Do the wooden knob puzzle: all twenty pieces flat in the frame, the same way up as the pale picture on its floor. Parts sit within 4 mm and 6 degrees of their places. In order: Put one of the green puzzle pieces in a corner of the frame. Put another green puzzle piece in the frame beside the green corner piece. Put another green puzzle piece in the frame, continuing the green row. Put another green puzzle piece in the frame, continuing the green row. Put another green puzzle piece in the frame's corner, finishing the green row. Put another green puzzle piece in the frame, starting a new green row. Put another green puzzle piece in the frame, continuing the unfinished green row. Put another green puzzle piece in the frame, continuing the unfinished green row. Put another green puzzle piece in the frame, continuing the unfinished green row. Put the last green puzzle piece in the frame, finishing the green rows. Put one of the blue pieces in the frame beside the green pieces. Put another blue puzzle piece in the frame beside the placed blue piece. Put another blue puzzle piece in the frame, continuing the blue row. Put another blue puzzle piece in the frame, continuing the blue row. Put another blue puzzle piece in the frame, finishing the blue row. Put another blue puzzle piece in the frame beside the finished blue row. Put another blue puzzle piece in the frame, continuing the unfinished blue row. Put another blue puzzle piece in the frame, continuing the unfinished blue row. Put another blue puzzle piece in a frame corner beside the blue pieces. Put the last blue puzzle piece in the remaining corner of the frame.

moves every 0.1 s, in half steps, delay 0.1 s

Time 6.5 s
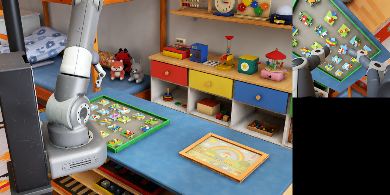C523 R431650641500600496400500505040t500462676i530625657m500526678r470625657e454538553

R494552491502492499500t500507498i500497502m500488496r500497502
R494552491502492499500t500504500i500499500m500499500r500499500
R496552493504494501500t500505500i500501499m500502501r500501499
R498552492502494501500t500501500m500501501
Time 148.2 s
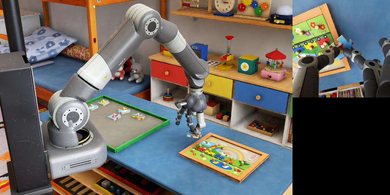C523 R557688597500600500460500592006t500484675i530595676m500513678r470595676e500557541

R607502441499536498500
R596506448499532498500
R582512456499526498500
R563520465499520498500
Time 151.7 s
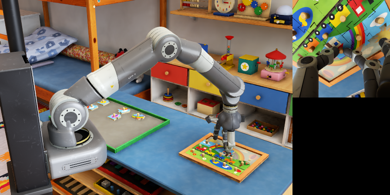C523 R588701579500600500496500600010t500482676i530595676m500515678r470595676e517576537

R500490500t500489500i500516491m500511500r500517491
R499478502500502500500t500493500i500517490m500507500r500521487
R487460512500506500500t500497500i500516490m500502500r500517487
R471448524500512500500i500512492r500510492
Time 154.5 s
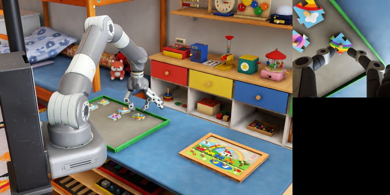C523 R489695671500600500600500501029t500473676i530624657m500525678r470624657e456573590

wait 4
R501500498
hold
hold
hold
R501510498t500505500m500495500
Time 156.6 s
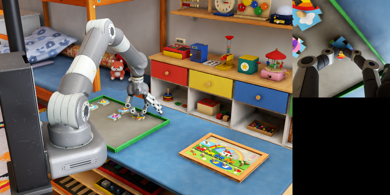C523 R489701671500600500600500501007t500483676i530621660m500513678r470621660e457576592

R501486498t500511496i500492506r500492506
R501476498i500492505r500492505
R499468498i500492505r500492505
R499468498i500492505r500492505
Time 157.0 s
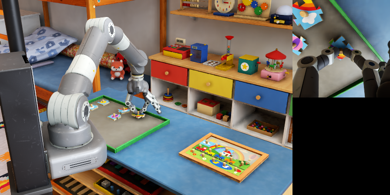C523 R489697671500600500600500501006t500484675i530609668m500513678r470609668e457575591

R499476496i500492505r500492505
R501488498i500492504r500492504
Ri500492504r500493504
R501500498i500494503r500494503
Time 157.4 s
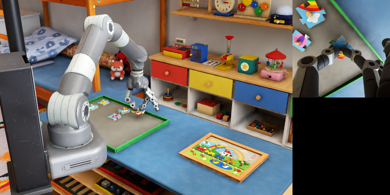C523 R489692671500600500600500501006t500484675i530600674m500513678r470599674e456572590

hold
R501500496
R508494492500496500500
R516488483500492500500
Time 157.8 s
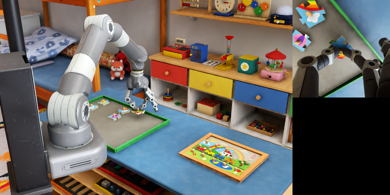C523 R489692671500600500600500501006t500484675i530595676m500513678r470595676e456572590

R533486469500488500500
R551488451500480500500
R574490435500472500500
R587494422500466500500
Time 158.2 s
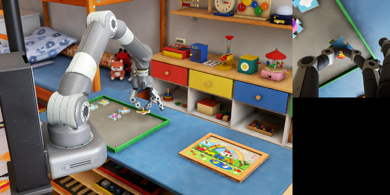C523 R497689663500600500599500515006t500484675i530595676m500513678r470595676e460568586

R597498413500460500500
R602500407500458500500
R603502405499458502500
R605500404498458501500
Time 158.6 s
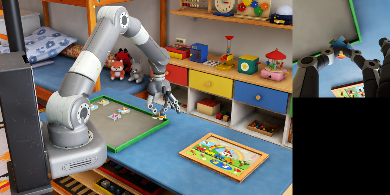C523 R518688643500600500590500544006t500484675i530595676m500513678r470595676e472561576

R606502406500458500500
R603502405500458500500
R605502404500458500500
R604502407500458500500
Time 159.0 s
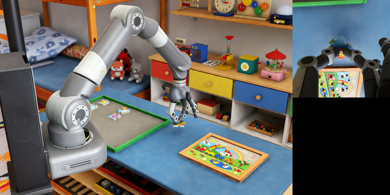C523 R541688622500600500571500570006t500484675i530595676m500513678r470595676e486560564

R604502407500458500500
R604502407500458500500
R603502405500458500500
R604502407500458500500
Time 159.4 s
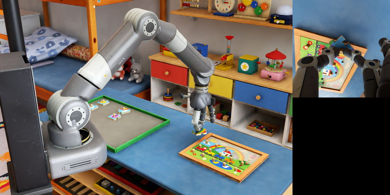C523 R563688602500600500545500590006t500484675i530595676m500513678r470595676e499562552

R602502409500458500500
R599504410499460498500
R587506422499464498500
R575510433499470498500
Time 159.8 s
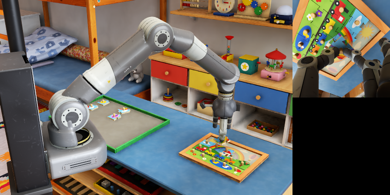C523 R585689582500600500515500599006t500484675i530595676m500513678r470595676e510568540

R559518448500476500500
R543524460500482500500
R526524475499490498500
R515520488499496498500
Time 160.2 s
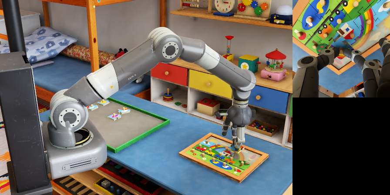C523 R596692571500600500498500600006t500484675i530595676m500513678r470595676e518576533

R505512497
hold
hold
R501512498500498500500
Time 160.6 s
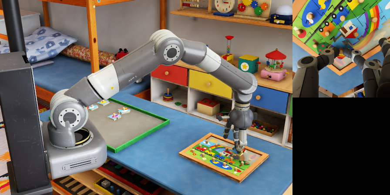C523 R597694570500600500497500600006t500484675i530595676m500513678r470595676e519578533

R501522498
R501522498
R500518500
R500516500
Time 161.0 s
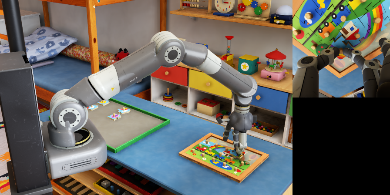C523 R597697570500600500496500600006t500484675i530595676m500513678r470595676e520579533

R502516499
R501514498
R499512498
R499508498
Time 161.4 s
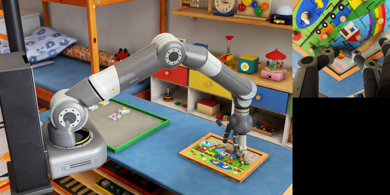C523 R597700570500600500496500600006t500484675i530595676m500513678r470595676e521581533

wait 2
R501504498t500508497m500487495
Rt500503499m500495498
Rt500499500m500501500
R502502499t500498500m500502500
Rt500496500m500503500
R502500499t500496500m500504500
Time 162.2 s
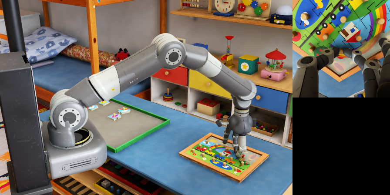C523 R597701570500600500496500600009t500482676i530595676m500515678r470595676e521581533

R499490498t500491500i500514492m500510500r500514492
R496478499t500493500i500519489m500508500r500519489
R483460506i500520488r500523486
R467450515i500516489r500516489
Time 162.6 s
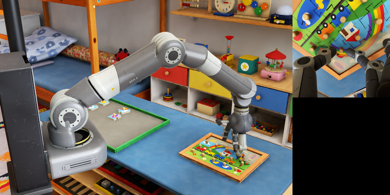C523 R597699570500600500496500600022t500476676i530602673m500522678r470602673e520579533

R437456527i500511492r500510492
R409472538i500507494
R390488545r500503497
R383498549
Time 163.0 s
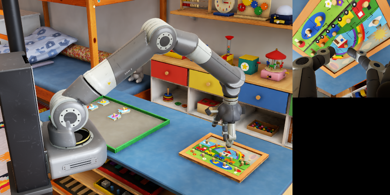C523 R583689577501600500496500600028t500473676i530623659m500525678r470622659e511566534

R380502548
R380502548
R381500550
R381500550
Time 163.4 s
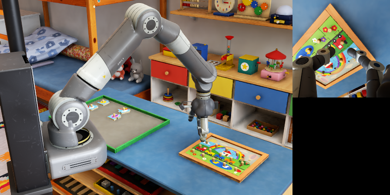C523 R557688588501600500496500600028t500473676i530624657m500525678r470624657e499555539

R381502550
R381502550
R381502552
R381502550501498502500
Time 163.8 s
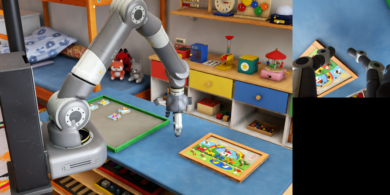C523 R530688600501600500496500600028t500473676i530624657m500525678r470624657e487548545

R381502550e441490544
R381502550
R381500550
R380500548
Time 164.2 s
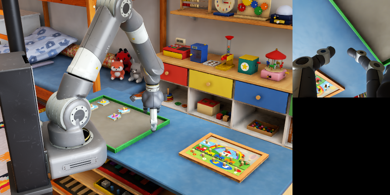C523 R504688612501600500495500600028t500473676i530624657m500525678r470624657e474545552

R381500550
R381502550
R381502550
R383500549
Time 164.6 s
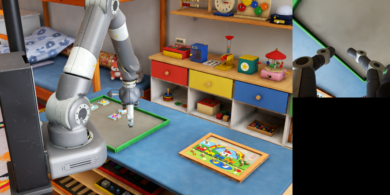C523 R477688624500600500496500600028t500473676i530624657m500525678r470624657e463544558

R383500549
R381502550
R381502550
R380500548
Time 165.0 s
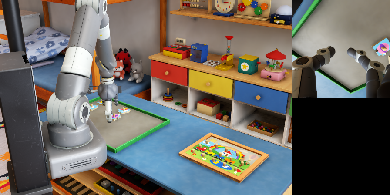C523 R451688636500600500496500600028t500473676i530624657m500525678r470624657e453546566

R384500547
R390502545
R403506540502498501500
R420510533
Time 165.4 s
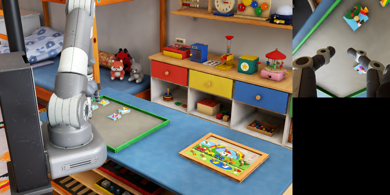C523 R426688647500600499496501600028t500473676i530624657m500525678r470624657e441551574

R440518524
R456526515
R475528508
R491520504
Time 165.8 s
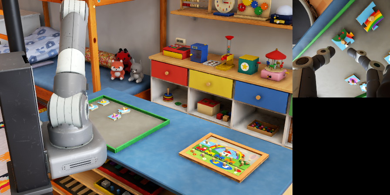C523 R411692653500600500495500600028t500473676i530624657m500525678r470624657e434556580

R499510498
R501504498
R501502498500500500500
hold
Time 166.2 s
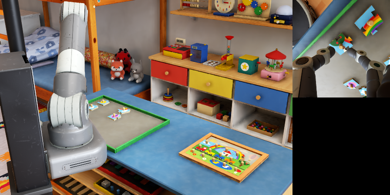C523 R410695654500600500495500600028t500473676i530624657m500525678r470624657e434558581

R501500498
R501502498t500504500m500495500
R501508498
R501518498t500504500m500495500
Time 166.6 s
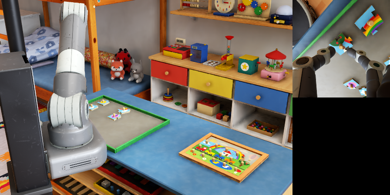C523 R410695654500600500495500600024t500475676i530624657m500523678r470624657e434558582

R499522498t500504500m500494500
R499524498t500504500m500495500
R501518498t500504500m500494500
R503512497t500504500m500494500
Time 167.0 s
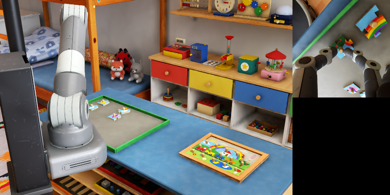C523 R410700654500600500494500600013t500479676i530624657m500516678r470624657e433561584

R501506498t500504501m500494500
Rt500499500m500498499
R501502498t500503498i500498501m500493496r500498502
Rt500508496i500493506m500487493r500493506
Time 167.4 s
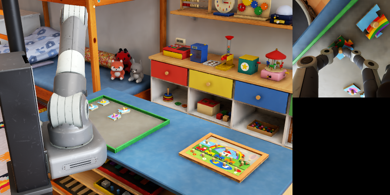C523 R410701654500600500495500600009t500481676i530624657m500513679r470624657e433561584

Rt500512495i500492506m500483492r500493506
R501500498i500492506m500484493r500492506
R501494498i500492506r500492506
R501486498i500492505r500492506
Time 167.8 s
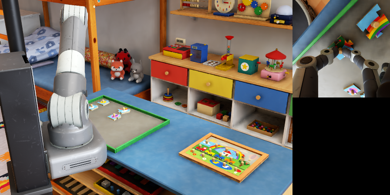C523 R410701654500600500495500600006t500482675i530615664m500511677r470616664e433561584

R501476498i500492505r500492505
R501468498i500492505r500492505
R499468498i500492505r500492505
R499476498i500492504r500492505
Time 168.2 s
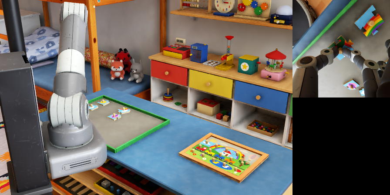C523 R410695654500600500495500600006t500482675i530605671m500512677r470606671e434558582

R501486498i500492504r500493503
R501496498i500493503r500496502
Rr500497501
Rr500496501
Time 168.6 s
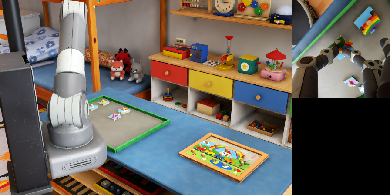C523 R410692654500600500495500600006t500482675i530597675m500512677r470598675e434557580

R501500498
R509494494
R520488489
R539486482
R559486474
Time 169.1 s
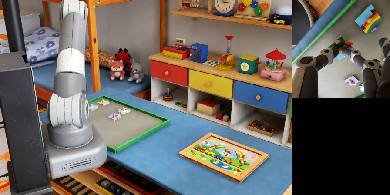C523 R412691653500600500495500600006t500482675i530595676m500511677r470594676e435555579

R585490461
R601494453
R614498447
R622500443
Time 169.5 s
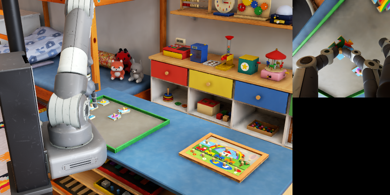C523 R428688645500600501494499600006t500482675i530595676m500511677r470594676e443550572

R626500442
R626500442
R624502443
R624502443498502501500
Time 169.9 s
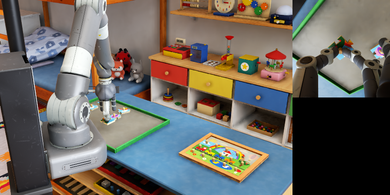C523 R455688633500600501494499600006t500482675i530595676m500511677r470594676e455545563

R624502443
R626502444
R624500443
R624500443
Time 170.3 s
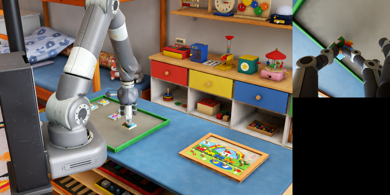C523 R482688620499600500495500600006t500482675i530595676m500511677r470594676e466543556

R624502443
R626502442
R626502442m500485494
R624502443
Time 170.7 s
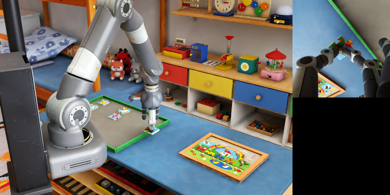C523 R509688608499600500495500600006t500482675i530595676m500511677r470594676e478545548

R624502445499502498500
R624502445
R626502442
R624502443
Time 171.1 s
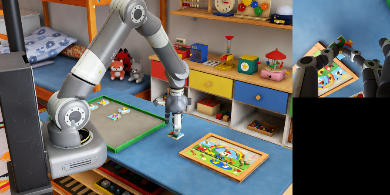C523 R536688595500600500496500600006t500482675i530595676m500512678r470594676e489549542

R624502443e547534492
R624502443e548538494
R624502443e549544491
R624504443e551550491
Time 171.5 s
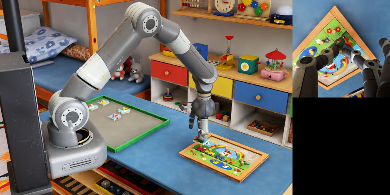C523 R563688582500600500496500600006t500482675i530595676m500512678r470594676e502556537

R620504446e549554491
R615504449e548558494
R603506452e543558497
R588510458e537556499
